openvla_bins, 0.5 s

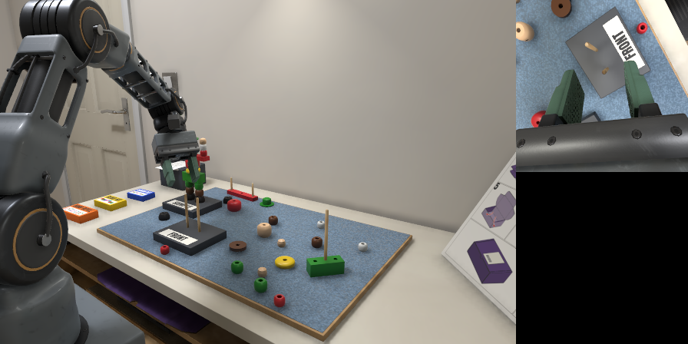R -172 12 841, 28 92 -26, -88 14 -46, 46. Base. Camera 382, -2 -96 -26

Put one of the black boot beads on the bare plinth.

84 168 198 98 61 85 126 128 128 128
